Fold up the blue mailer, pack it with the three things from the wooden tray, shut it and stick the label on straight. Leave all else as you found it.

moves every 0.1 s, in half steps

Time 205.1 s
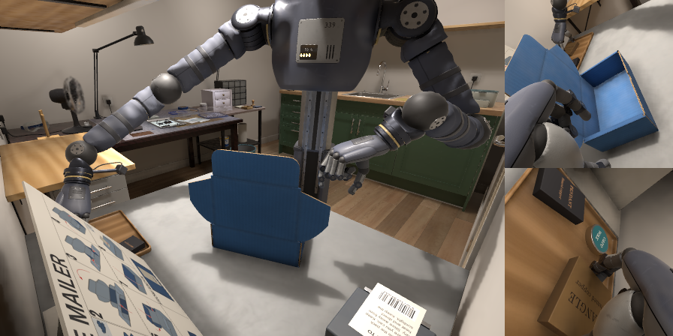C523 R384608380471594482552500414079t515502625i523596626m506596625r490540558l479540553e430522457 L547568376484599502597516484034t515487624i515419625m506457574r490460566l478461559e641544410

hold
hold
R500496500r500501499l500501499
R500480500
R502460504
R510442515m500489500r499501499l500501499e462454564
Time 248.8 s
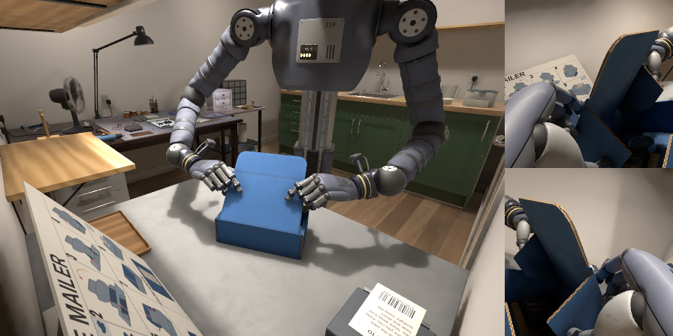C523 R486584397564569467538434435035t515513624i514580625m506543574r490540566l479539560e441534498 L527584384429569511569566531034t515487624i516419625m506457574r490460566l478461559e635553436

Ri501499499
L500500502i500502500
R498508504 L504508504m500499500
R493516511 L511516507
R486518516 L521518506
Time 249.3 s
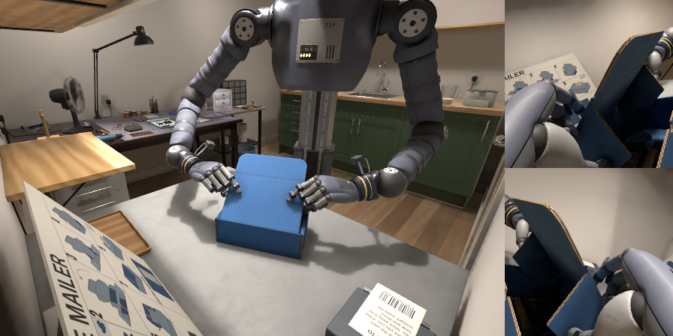C523 R485585399564569467538434435033t515514624i515582625m506543574r490540566l479539560e441535498 L529585385429569511569566531033t515485625i515418625m506456574r490460566l478461559e635553437

R480516516 L526516501i499503500
R482522516t500498501i500497501 L526524501t500503500m500501500
R490528515 L521532506t499506500
R495536515t499494501i500496501e523518506 L513538509t498511500
R501542512t498488501i500495500e528524503 L507544509t497518501i500505499
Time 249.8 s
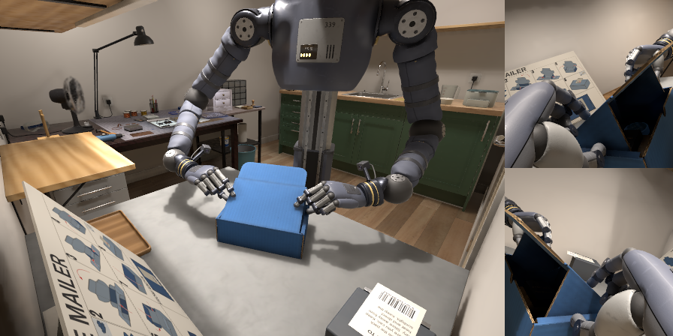C523 R481590402564569467538434436019t518530622i515583626m506543574r490540566l479539560e443536500 L534590386428569511568566531016t518468621i514418625m506457574r490460566l478461559e636553440

R505538510t496481502 L503538508t497525502i501505499
Rt496473503 L500530504t496533504
Rt495466504 Lt495539505i501504500
Rt495461503i501495499 Lt495544504
Rt494457502 Lt494548503
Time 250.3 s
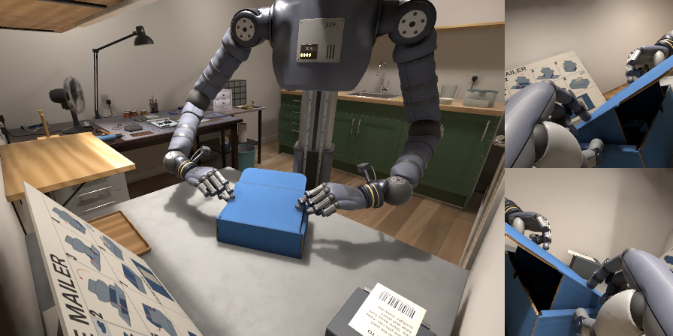C523 R481591403565569467538433436014t518533620i515580625m506543574r490540566l479539560e445537500 L534591386428568511568567531011t518465620i515421625m506457574r490460566l478461559e635553441

Rt494454501 Lt494551501
R508526501t494453500 Lt494553499i500501501
Rt494451499i500499500e533524505 Li500498501
Rt494452498e555538508 L495534507500502496500t494550497i500497500
Rt494454498e565544509 Lt495547498
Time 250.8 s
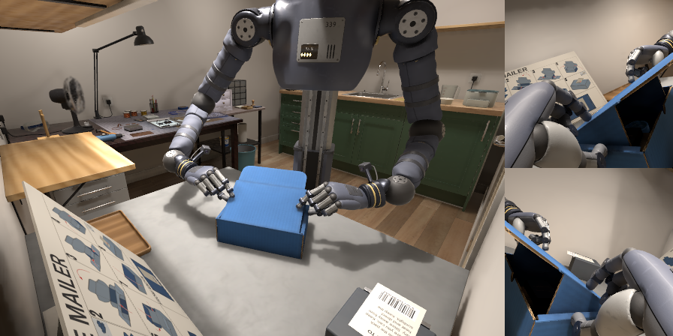C523 R481590402565569466538433436017t518529622i515578625m506543574r490540566l479539560e449540500 L535590385428568511568567530018t518471622i515420625m506457574r490460566l478461559e636553441

Rt494455498e567544505 Lt495545498
Rt496479502i500494500m500500499r500500499l500500499e570542501 Lt496520502i500507499m500500499r500500499
Rt497486502i500493500m500500497r500500497l500500498e572540495 Lt497506501i501517498m500500497r501500497l501500498
R506524503t497486502l500500497e552526495 L491524509499502494500t497505502i502518498
R506506499t497486503i500492499m500500497r500500497 L488506505497502490500t496511504i501511499m500500497r500500497l501500497e513494487
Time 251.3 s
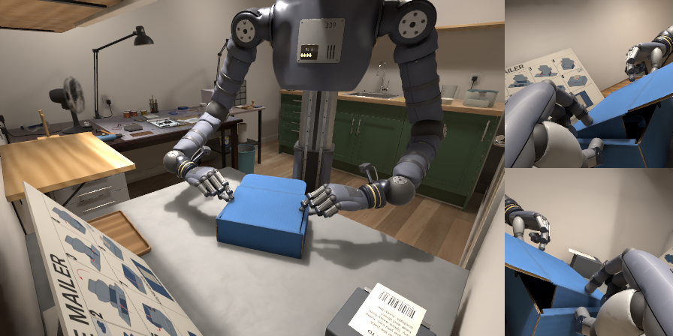C523 R481591403564569467538434435008t517535620i515572625m506543571r490540563l478539557e463549501 L535591386430571511570565530006t518465620i516430625m506457572r490460564l479461558e637553440

R502496498t498481504i500503500m500500503r500500502l501500502 L488496501495502488500t497512504m500500497r500500497
R496490500t498474504i499509501m500500502r500500502l500500502 L490492501495504486500t498508503i500506500m500500497l500500498
R490478505505506508500t498472503m500500502r500500502l500500502 L494492501494506483500t498506502i500506500m500500497r500499498l500499498
R487462507510514521500t499489501i500505500m500500501r500500501 L496494498492508477500r500499498
R495460511515518529500t500501500 L498494498491508475500t499502501m500499498l500499498
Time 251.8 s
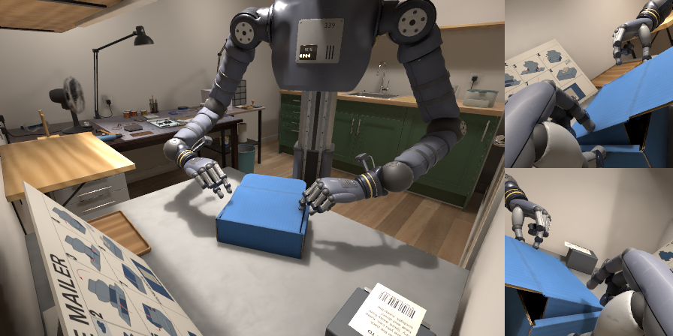C523 R478585404554577468540442429039t514508625i515580626m506543574r490540566l478539559e461546507 L534589386444582511582553522011t516472623i516436625m506457567r490460560l479460554e643549431

R509466507515518529500t500506500 L500494498491508473500t499508501i499489501m500502504r500500502l501502503
R525474505515518529500t501504500 L500496496491508473500t499515501i499479500m500502505
R539480504517518528500 L497496494491508473500i499478500
R547484503515518529500e498486518 L498500498494506483500i500485499m500498504r500500502l500500502
R549484503515518529500e535514508 L500508502497502492500i501493499
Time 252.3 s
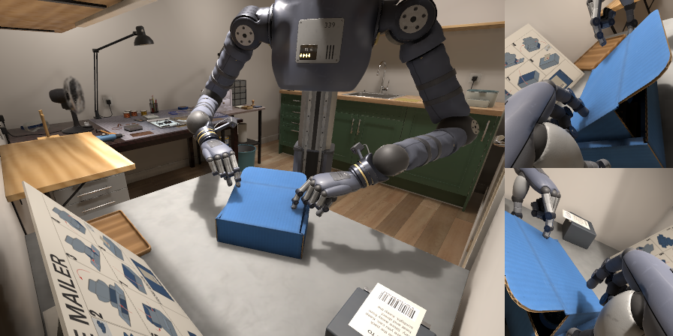C523 R486580406527593474540465416034t515513625i515580625m506543574r490540566l478539559e456537516 L535589385462592508592536514037t515487624i514412625m506457573r490460564l479462558e643547422

R549484503515518529500e568538501 L503514506i501498500r500500502
R544486501515520529500 L503516506i501502500r500500502l500500501
R526492499512514521500 L501518506i501505501
R508496497505506510500 L501516506i501507501
Rt500501500 L498514504i501509501
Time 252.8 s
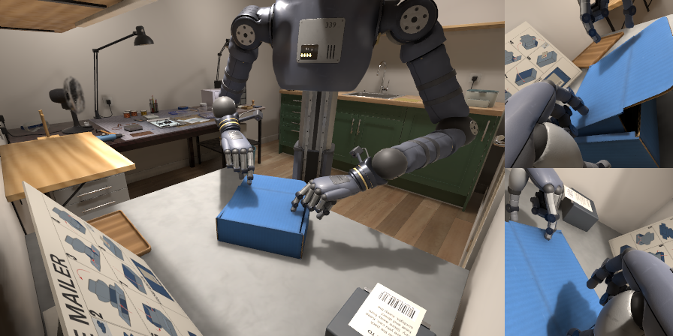C523 R493577406507598480535479409035t515512625i515580625m506543574r490540566l478539559e471545515 L535592386462592507592536514039t515488624i515411625m506456574r491460566l479462559e643547423

Li501510501
Li501510501
Li501510500
Li501510500
hold
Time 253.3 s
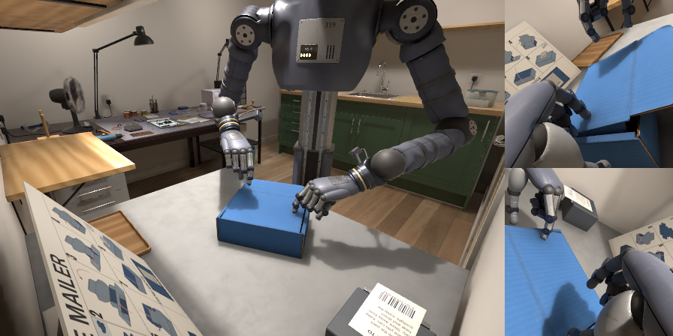C523 R493577407507598480535479409034t515513625i515580625m506543574r490540566l478539559e471545515 L535592387462592508592536514035t515487624i515418626m506456574r491460566l479462559e643547423

Li500508500
Rt500498500i500503500m500500503r500500501
Rt500491501i502511501m499501518r500496510l501499504 Li500507499
Rt500482500i504519500m498521540r499509538l501499523
Rt500479498i505519499m498554545r497538553l498520544
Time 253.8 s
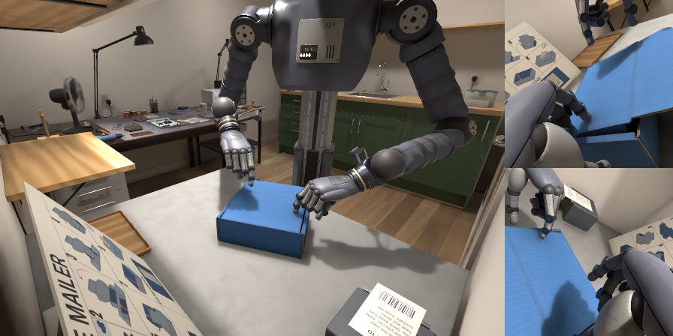C523 R493577407507598481535479409061t515500625i518596626m505553607r489541594l480536576e471545515 L535592387462592508592536514034t515487624i515421625m506456574r491460566l479462559e643547423

Rt500484498m499553529r498566540l491555540
Ri502506498m500535508r499556516l492559519
Rm500518500r500529500l496538499
Rr500510498l501515494 Li500504500
Rl501508496
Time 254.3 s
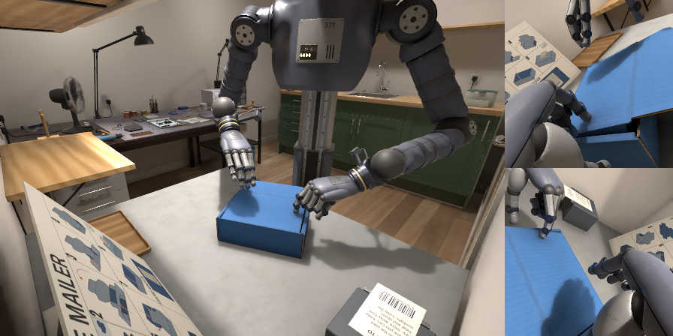C523 R493577407507598480535479409096t515488623i521602625m504606625r488606622l473598606e471545515 L535592387462592508592536514034t515487624i515421625m506456574r491460566l479462559e643547423

Rl500507497
R502500500t500507502i501500500m500498500r500498500l499501500 Li501503500
R520504500500506500500i500498500m500495500r500495500
R542506500500514500500i500498500r500495500l500499501
R554508500500520500500t500502500m500495500r500496500l500499501 Li500502500
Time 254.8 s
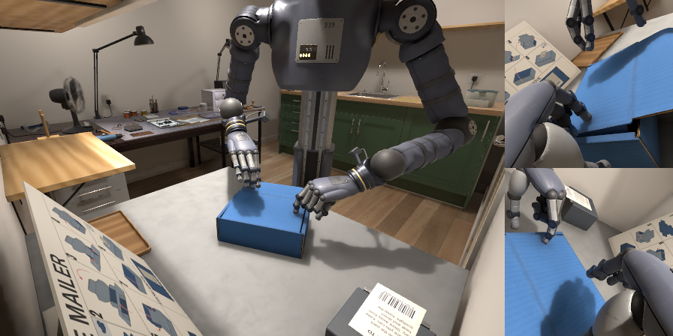C523 R499578406506598480529479407090t515494625i521595627m504602625r488602622l472601604e478547516 L535592387463592508592536514034t515487624i515421625m506456574r491460566l479462559e643547423

R556506500500520500500t500508501m500499500
R556508500500520500500t500500499i500507498m500499500e591502509 Li500502500
R556508498500518500500t500505501i500505499m500498500e577496508 Li500502500
R554508498500518500500t500517501i500497500m500493500e565494507
R550510501500518500500t500497500i500502499m500499500e557492506
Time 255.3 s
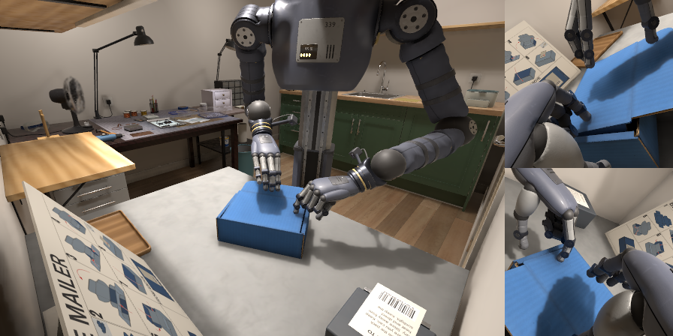C523 R513580407503598479511479403074t515507626i520595627m504596625r488600622l472599605e501548518 L535592387463592508592536514034t515487624i515420625m506456574r491460566l479462559e643547423

R536520500500512500500m500502500e527494507 Li500501500
R518532502t500488498e488498505 L500500500
R504538504500502500500e466502504 L489480487503510492500
R498538504e460504500 L477454468506522483500
R498530502e466502498 L453456457508528477500i500499500
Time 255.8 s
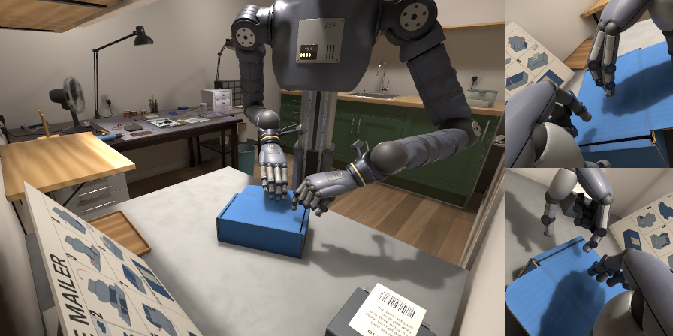C523 R517588407502598479507479402090t515495624i521600626m504599625r488600622l472599605e499548519 L532587383471595514596528505034t515487624i515421625m506456574r491460566l479462559e640547416

R498518498e474502497 L433480457509530475500
R500512498t500499500e479502496 L419496458510530477500
R498510498e481502496 L415500459510530477500
R498510500e486502497 L415502461509530475500
R498512500e494500501 L417502460508528477500
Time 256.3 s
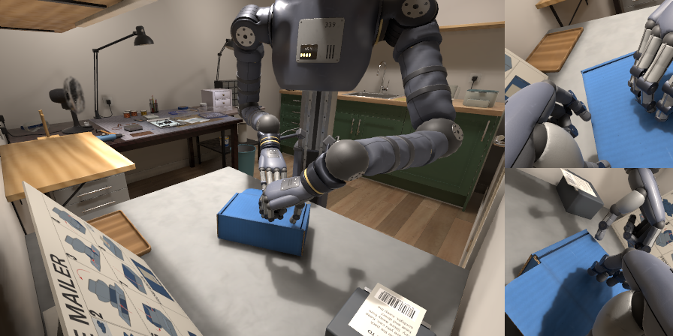C523 R517591407502598480507480402093t516492624i521600626m504599625r488600622l472599605e494548518 L512586372499596527597507479034t515487624i515420625m506456574r491460566l479462559e607544391

R498510498496498500500t498503501 L431516473506522481500
R498508498492498501500 L451532491505514487500
R498508500492500501500t497505501 L473544507501508494500
R500508500492500499500t498504501i500501500l500501500 L488544517
R500508498490500499500t499509502i500497501m500498500 L498530516
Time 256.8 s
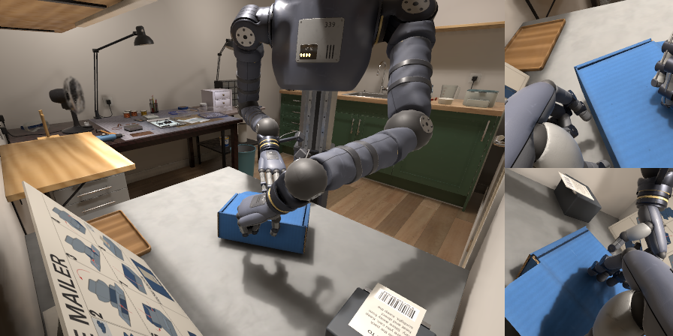C523 R517592407502597474507474404094t515491624i521600626m504600625r488600622l472600605e494547520 L502595372510595530595500469034t515487624i515420625m506456574r491460566l479462559e586538387

R498510496490500499500t500516503i500493501m500495500 L499512506
R495510494488500499500t501524503i500489501m500494500
R495508494488500499500i500493501l500501500
R495508494488500501500t500515501m500497500 Lt501500500
R495508492488500501500t500506500i500501500m500500501 Li501500500
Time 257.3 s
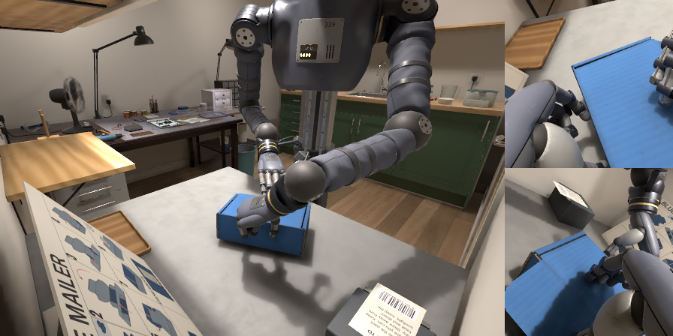C523 R517593406503594466507465406075t516503626i521592627m504595625r488600622l472599605e495546522 L502596372509595529595500470034t514487624i514419625m506456574r491460566l479462559e586539387

R495508490488500499500t499501499i500502499m500502500
R493506489490500499500t499499500i500504499 Lt502500500
R493504489492500499500t499499500i500504499m500502500
R493504489492500501500t499499500i500503499m500502500
Rt498496499i500504499m500503500 Lt502500500
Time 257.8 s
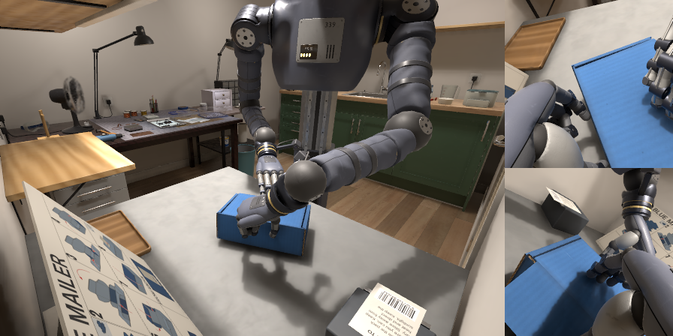C523 R516594404503591459506459409086t518496625i521596626m504598625r488600622l472600605e495545522 L502596372509595529595500470034t514487624i515419625m506456574r491460566l479462559e586539387

R495504494t497497499m500502500 Li501501500
Rt496498499
Rt495499500 Lt502500500
hold
R500500500500500500500t494501500 L500500500
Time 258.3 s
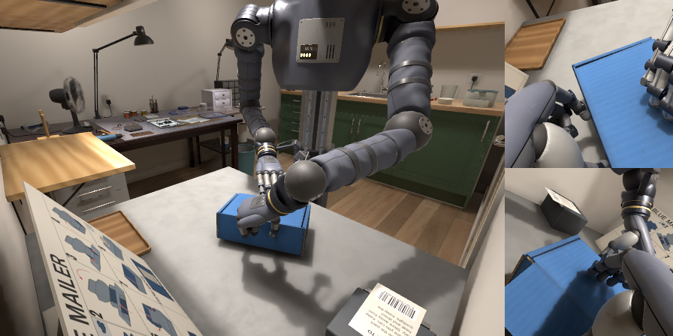C523 R516594403503591459506459409093t517492624i521599625m504599625r488600622l472600605e495546522 L502596372509595529595500469034t515487624i515419625m506456574r491460566l479462559e586539387

Lt502499501
Rt495503500
hold
Rt495504500 Lt502500500i501501501
R496504498t495505500
R494506497496498502500 L500502504
R494506497494498503500t495505501
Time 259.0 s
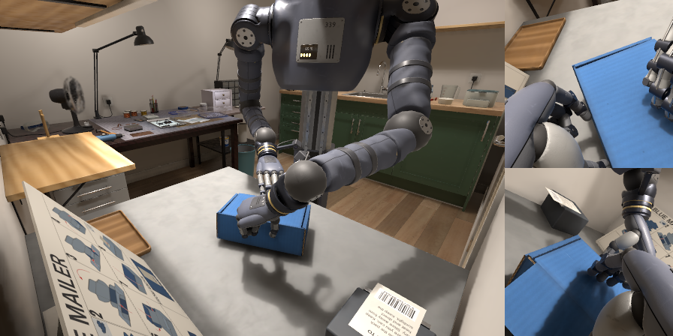C523 R516594404504591459506459409092t515492623i521599625m504599625r488600622l472600605e495546522 L502596372509595529595500470034t515487625i515420626m506456574r491460566l479462559e586539387

Rt495505501 Li501500500
Rt495506501
Lt502500499
Li500500499
R495502494500500502500t494506501 L500506504
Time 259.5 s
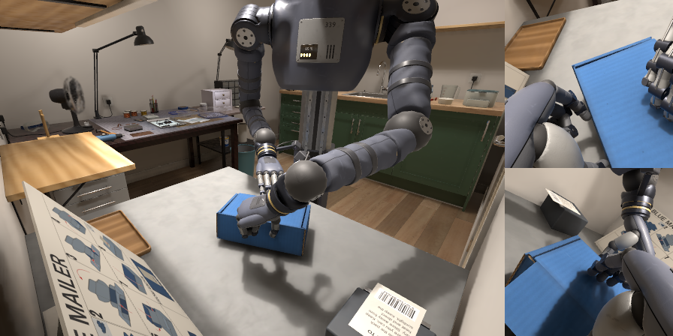C523 R516594404503591458507458409091t516493624i521599625m504599625r488600622l472600605e495545522 L502596372509595529595500470034t515487624i515419625m506456574r491460566l479462559e586539387

R495502488506500501500 L498510502
R494500485508498503500t494506501 L498512500
R492498483508498503500 L498514500i501500500
R492498485506500501500t495508501 L500514502t503500501
R493496489504500502500t495509502 L500512502
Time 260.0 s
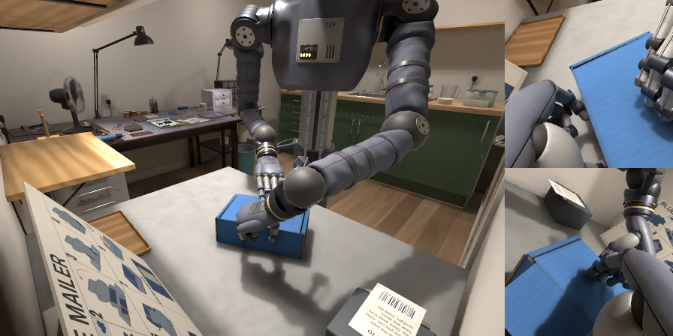C523 R515594401503594466506466406093t515491624i521599625m504599625r488600622l472600605e493548518 L502599371509595529595500470034t514487624i514419625m506456574r491460566l479462559e585539388

R495494490t495510502 L500510504t504500501i502501501
R495494490500498502500t495511502 L500506504
R495492490500498502500
R495490488504498502500t496512502
R497488486506500501500 Li502500500
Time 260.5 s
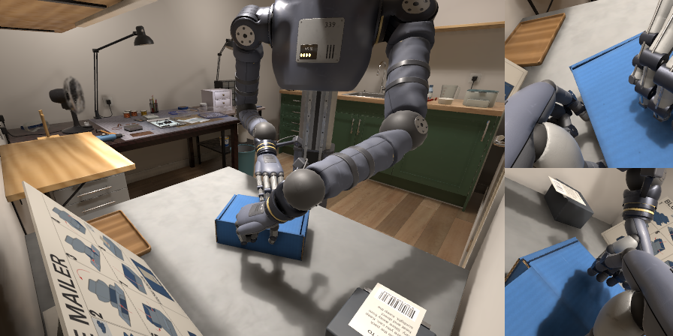C523 R514592400502595470507470405092t513493624i521599625m504599625r488600622l472600605e492550515 L501599371509595529595500470034t515487625i515420626m506456574r491460566l479462559e584539388

R497486486508500501500t498512501
R497486488508498501500
R495484488506498501500t499510501
R495482488504500502500
R497482488504500500500t500505501
